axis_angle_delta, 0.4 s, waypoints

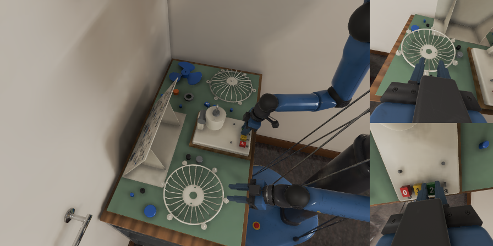R 321 -126 884, 21 0 -98, 0 -100 0, 20. L 345 220 952, 87 1 -50, 2 -100 0, 34. Base. Camera 449 524 1806, 15 -55 -82, -97 -26 0

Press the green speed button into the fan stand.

right position: 0.0 0.0 -1.1; gripper: 0.0
left position: 0.0 0.0 0.0
base: 0.0 0.0 0.0
